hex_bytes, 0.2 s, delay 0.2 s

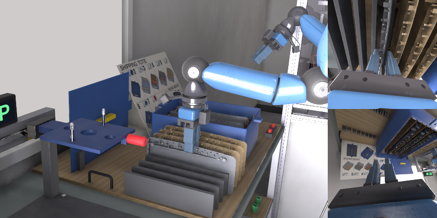R 372 241 1472, -65 75 -12, 18 0 -98, 16. L 94 424 1013, 0 100 0, 51 0 86, 20. Base. Camera 549, 1 30 95, 100 -3 0

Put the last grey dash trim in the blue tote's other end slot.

800800800800800800D4D800800800800800800FEF800800800
